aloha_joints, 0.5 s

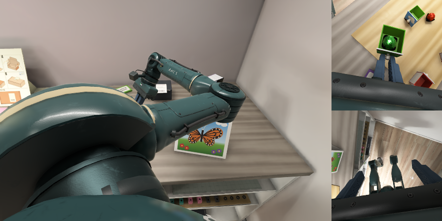R joints 127 31 -97 98 -57 98 -113, 403 -106 351, 0 0 -100, 0 -100 0, 110. L joints 79 -3 90 99 -114 -88 84, 225 532 119, -57 -1 -82, 0 100 -1, 10. Torso joints 368. Base. Head 57 40. Camera 76 71 505, 42 64 -65, 84 -55 0
[1.384, -0.049, 1.563, 1.726, -1.992, -1.543, 1.470, 0.09, 2.212, 0.541, -1.688, 1.703, -0.999, 1.713, -1.968, 1.00, 0.368, 0.000, 0.000, 0.000, 0.988, 0.705]

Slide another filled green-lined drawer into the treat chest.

[1.423, -0.344, 1.505, 1.687, -2.043, -1.540, 1.454, 0.00, 2.212, 0.541, -1.687, 1.703, -0.998, 1.714, -1.969, 1.00, 0.367, 0.000, 0.000, 0.000, 0.987, 0.705]
